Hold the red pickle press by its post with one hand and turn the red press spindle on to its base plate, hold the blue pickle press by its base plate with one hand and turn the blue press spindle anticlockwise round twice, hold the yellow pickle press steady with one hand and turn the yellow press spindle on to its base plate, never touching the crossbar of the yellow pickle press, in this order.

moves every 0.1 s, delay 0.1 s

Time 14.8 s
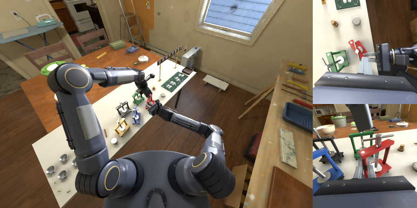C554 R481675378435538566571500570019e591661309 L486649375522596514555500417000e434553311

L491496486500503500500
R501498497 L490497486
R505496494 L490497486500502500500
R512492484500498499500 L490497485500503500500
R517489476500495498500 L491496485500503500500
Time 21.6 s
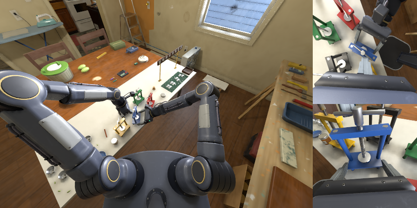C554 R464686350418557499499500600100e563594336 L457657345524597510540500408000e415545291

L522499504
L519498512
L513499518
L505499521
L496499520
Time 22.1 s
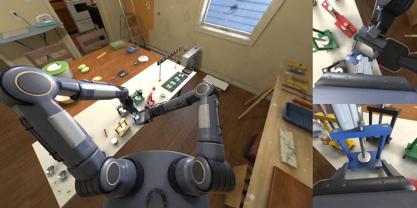C554 R464686350418557499499500600100e562594336 L467657349523597510540500408000e420547297

L488499517
L482499511
L479499503
L478499495
L481500487
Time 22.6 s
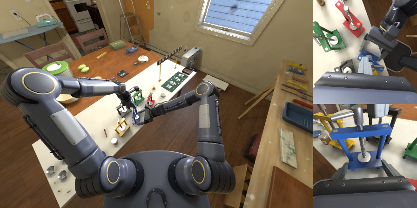C554 R464686350418557499499500600100e563594336 L460657357524597510540500408000e416549298

L488500481
L496499478
L504499478
L511499481
L518499486
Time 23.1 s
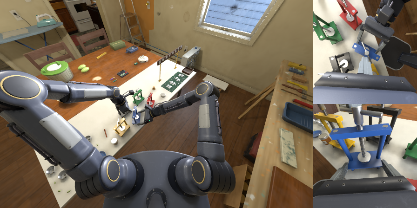C554 R464686350418557499499500600100e563594336 L456657348524597511540500408000e414546291

L522499494
L521499502
L517499508
L513499510
L508499509
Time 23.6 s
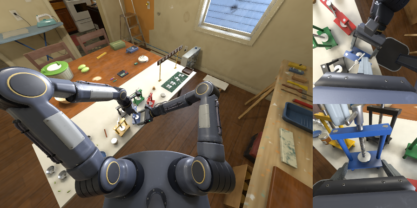C554 R464686350418558499499500600100e562594336 L465657346524597510540500408000e419545294

L504499505
hold
L500499497
L499497496
L498491496
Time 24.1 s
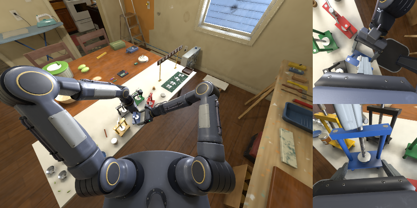C554 R464686350418557499499500600100e562594336 L467656348524597510540500408000e420546296

L499486497
L499482498
L500483499
L500489499
hold
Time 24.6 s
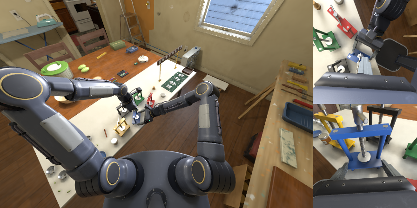C554 R464686350418557499499500600100e562594336 L467649348524597510540500408000e419543291

hold
hold
hold
R500500499500500500510 L495495496501501498537
L490491493501503496500
L484488491501504493500
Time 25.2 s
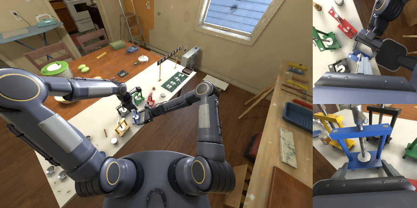C554 R464686350418557499499500600100e562594336 L466648347525596510540500408000e418543289

L481488489501505492500
R500499499 L479489488502505491500
L480491488502505491500
R503497500e504498499 L480493488502505491500
R508494500 L480495488502505491500
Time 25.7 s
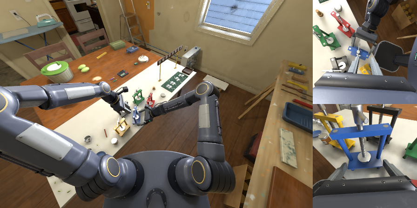C554 R464686350418558499499500600110e562594336 L456642342540591510531497405037e410542277

R519487499 L481498488501505492500
R528478498 L480499488501506492500
R529468496501499497500 L481501488502506491500
R525460492501499494500 L480503488502505491500
R517456488500498492500e489438471 L480505488501505492500
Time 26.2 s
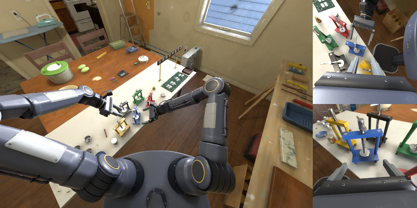C554 R475676350419559499499500600110e569582331 L444641335556583508521496402037e403543270

R511454485500498489500e478436464 L480506488501505492500
R502455482501498487500 L480508488502505492500e480515498
R494455479501497486500 L480510487502505491500e479518498
R484460477501497484500 L480512487501505491500
R476466476501497482500 L481514488501505492500
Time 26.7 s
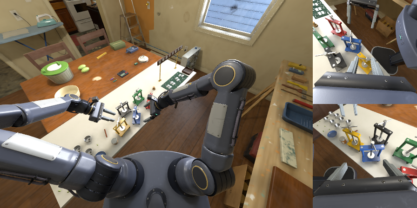C554 R479653342433574498495499600110e556549310 L433645329569572505511496401037e394550268

R467474476501497482500 L481516488502505492500
R462484478501497484500 L482516488502505492500
R458493479501498485500e435499464 L483518489501504493500
R456500480501498486500e429508461 L484519489501504494500
R459506482502498489500e436516465 L487518490501504494500
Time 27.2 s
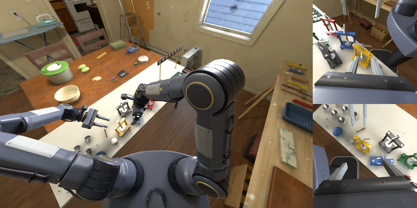C554 R461641330460591496490500600110e525538287 L423655323580560500501498400037e383563269

R464510485501498491500e444522470 L490517491501504495500
R473512490501499494500e458521480 L494514493501502496500
R482513493501499497500e473517490 L497511495501501497500
R492508496 L499506497500501499500
R498502499500500500500
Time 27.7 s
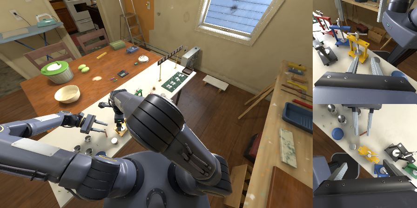C554 R444647323474597497487500599110e500547273 L418663319585553496496500400037e377574270

hold
hold
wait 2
R502499499
L502499500
hold
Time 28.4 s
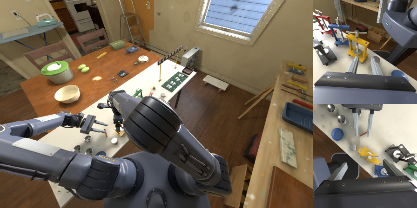C554 R443647323475597497487500599110e499548273 L417664319585553496495500400037e377574270

hold
hold
R501500499500500500460 L506502498
R501501499500500500460 L510505498
R501501499500500500460 L514507497
L517509497
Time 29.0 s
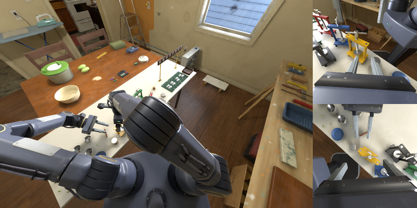C554 R443647323475597497487500599110e499548273 L420665319585553496495500400037e377575271

R501500499500500500460 L519511498
R501501499500500500460 L520511498
R501501499500500501460 L520511498
R501500499500500501460 L519511498
R501500499500500500460 L517509499
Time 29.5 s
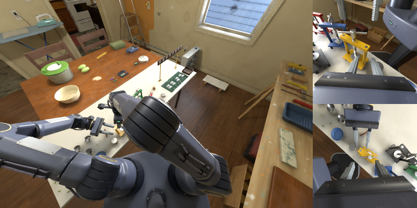C554 R443648323474597497487500599055e499548273 L430671318585553496495500400037e376578273

R500500499500500500460 L514507499
R500501499 L510505499
L508504498
hold
L502500499
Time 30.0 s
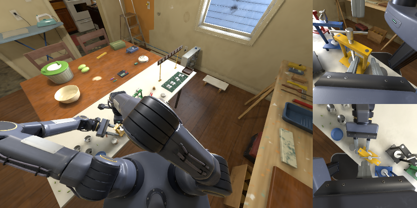C554 R443649323474597497487500599000e498549274 L436676318585553496495500400037e375581276

hold
hold
R501502499 L501499500500500500463
R501505499 L500499500
R502508499
R501508499
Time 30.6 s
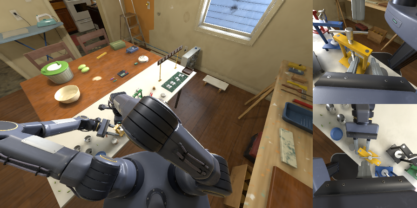C554 R443651323474597496488500599000e498549274 L436676318585553496495500400037e375581276

R501508499
R501508499
R501507499
R500506499 L501499500
R498503496
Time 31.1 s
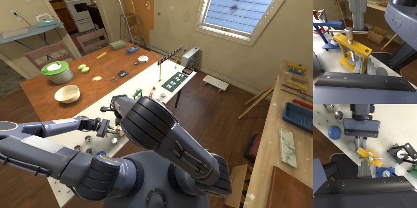C554 R443655323474597497487500599000e496551275 L436676318585553496495500400012e375581276

R494500494
R487499493
R480499495
R479499502
R482499511
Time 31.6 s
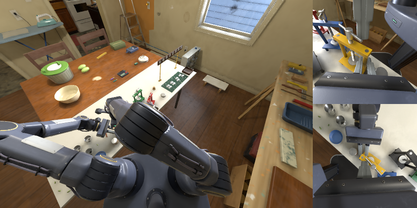C554 R435656321474597497487500599000e493554274 L436676318585553496495500400012e375581276

R489500517
R496500520
R505499521
R513499519e506500515
R520499511e509494510
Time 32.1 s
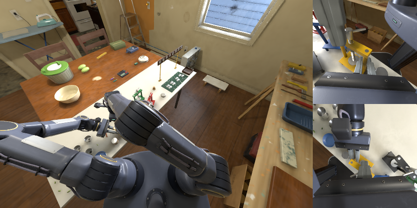C554 R433656331474597496487500599000e490559280 L436676318585553496495500400012e375581276

R524500504501500500500e511490504
R523500495
R519499487
R513499480
R506500477
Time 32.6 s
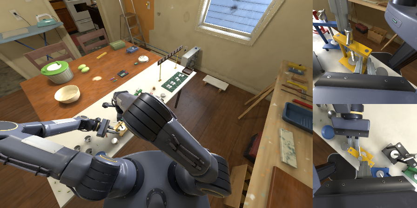C554 R443656330474597497488499599000e496554281 L436676318585553496495500400012e375581276

R496500477
R488499481
R481499487
R478500495
R479500504
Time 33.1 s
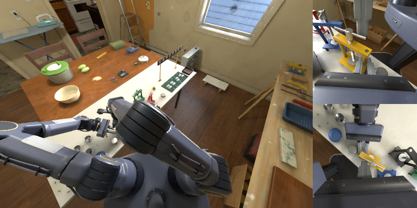C554 R438656321475597497488500599000e494553274 L436676318585553496495500400012e375581276

R483499512
R490499518
R498499521
R506499521
R514500517e507499515
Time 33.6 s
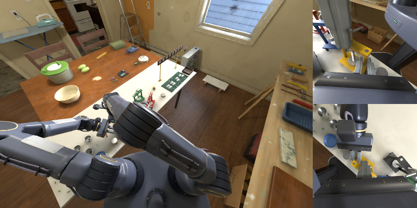C554 R432656329475597497487500599000e489559278 L436676318585553496495500400012e375581276

R520500510
R523499502
R524499494
R520499486
R511500480
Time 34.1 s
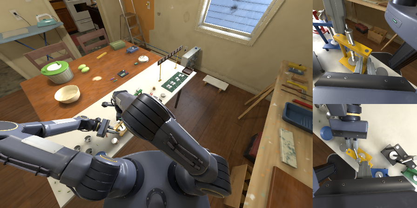C554 R442656331474597497488500599000e494555281 L436676318585553496495500400012e375581276

R504500477
R495499477
R487499482
R481500489
R479500497
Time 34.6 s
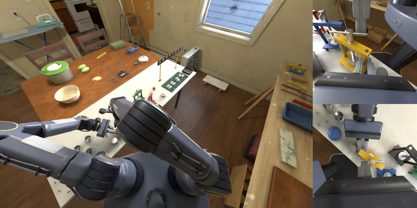C554 R440657321474597497488500599000e495552274 L436676318585553496495500400012e375581276

R480499505
R483499513
R491499519
R499499522e500509519
R508499520
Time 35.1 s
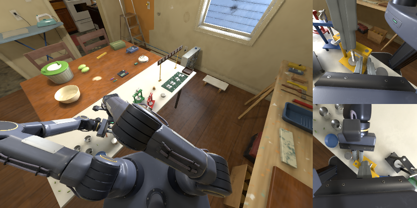C554 R431657327475597497487500599000e489559277 L436676318585553496495500400012e375581276

R515500516
R521499509
R524499501
R523500492
R518500485
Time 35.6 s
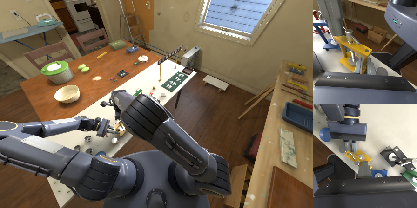C554 R440656333474597497488500599000e493556282 L436675318585553496495500400012e375581276

R510499480
R503500476
R493500478
R486499482
R480499490
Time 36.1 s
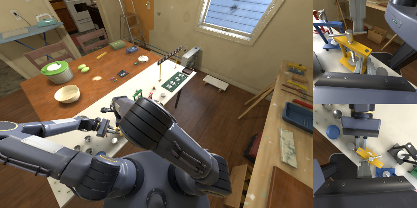C554 R442657322474597497488500599000e495552276 L436675318585553496495500400012e375581276

R478499498
R480499507
R485500514
R493500519e496510517
R500499522
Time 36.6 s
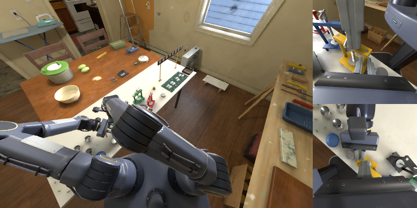C554 R431657325475597497487500599000e490558275 L436675318585552496495500400012e375581276

R509499520
R516500515
R522499508
R524499500
R522500491
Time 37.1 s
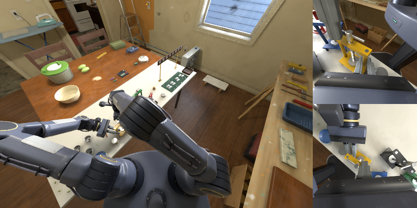C554 R438657333474597497488500599000e492558282 L436676318585553496495500400012e375581276

R517500484
R509499480
R502499480
R497499483
R496499488
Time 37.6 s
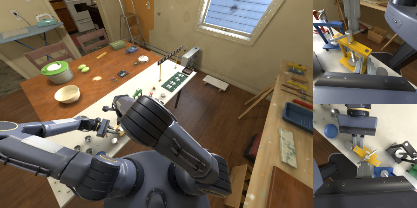C554 R444657325474597497488500599000e496552277 L436676318585553496495500400012e375581276

R497499493
R500500497
hold
hold
hold
R499499499
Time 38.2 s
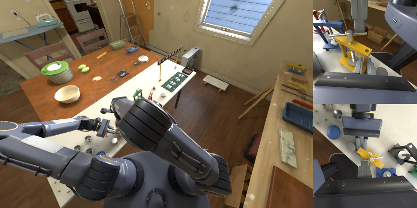C554 R442657323474597497488500599000e495552275 L436676318585553496495500400012e375581276

R498499497
R497499496
R497499496
R497499497
R501499499
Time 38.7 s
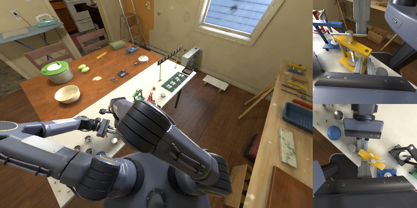C554 R441658322475597497488500599000e494553274 L436676318585552496495500400012e375581276

hold
hold
R501499500
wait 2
R503498499
R504496499
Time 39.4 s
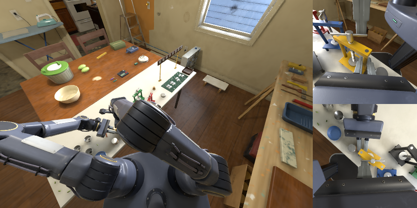C554 R441657322474597497488500599000e494553274 L436676318585553496495500400012e375581276

R504491500
R504486499
R503483499
R502483499
R501489499
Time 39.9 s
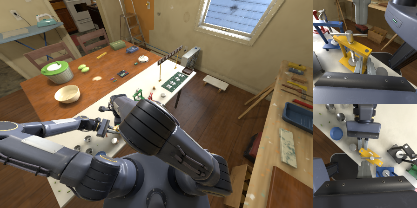C554 R443651322474597497488500599000e497550273 L436676318585553496495500400012e375581276

hold
hold
hold
R503496498499500500540 L501499499500500500526
R505492496499500500540
R508489495500500500540
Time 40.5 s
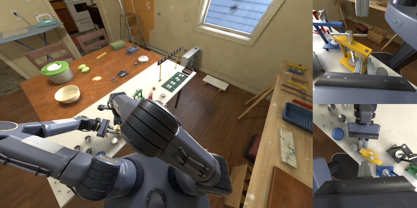C554 R443648321474597496488501599000e498549272 L436676318585553496495500400012e375581276

R509487494501500500540
R509486494500500500540
R509486494500500500540
R509487494500500500540 L498498500
R509487494500500500540 L494495500
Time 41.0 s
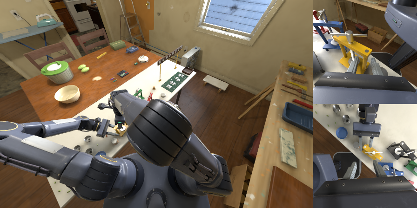C554 R447641319474597497488500599058e502544268 L436676318585552496495500400038e375581276

R509487494500500500540 L484489500
R509486494500500500530 L474481500
R510486494 L470474501
R510487494 L472470501
R509488494 L476469500
